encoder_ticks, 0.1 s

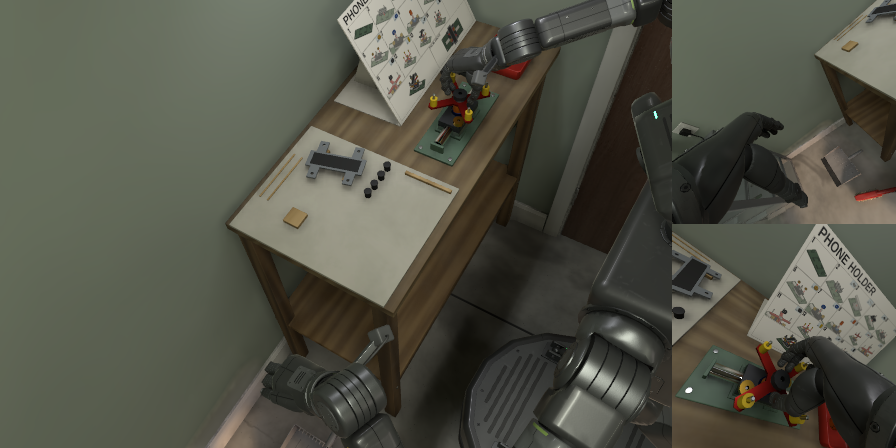R joints 125 63 -124 111 64 -57 64, 530 -318 921, 3 -2 -100, 99 -12 4, 40, tips 14 19 124, 24 74 126, 6 74 126, -10 40 66, -22 39 59. L joints 16 66 25 121 70 -98 20, 395 428 988, 0 0 -100, -100 0 0, 96, tips 15 12 123, 21 -106 124, 4 -106 125, -13 -107 122, -28 -104 102. Torso joints 225. Base. Camera 114 592 1926, 38 -40 -84, -82 -57 -10
3471,2764,640,3314,2771,1396,2780,40,14,19,124,24,74,126,6,74,126,-10,40,66,-22,39,59,2232,2802,2336,3430,2847,935,2271,96,15,12,123,21,-106,124,4,-106,125,-13,-107,122,-28,-104,102,225,0,0,2048

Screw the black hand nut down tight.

3470,2808,634,3258,2954,1541,2397,39,15,19,124,24,74,126,6,74,125,-10,40,66,-21,39,59,2229,2800,2334,3431,2843,937,2270,96,15,12,123,21,-106,124,4,-106,125,-13,-107,122,-28,-104,102,227,0,0,2048
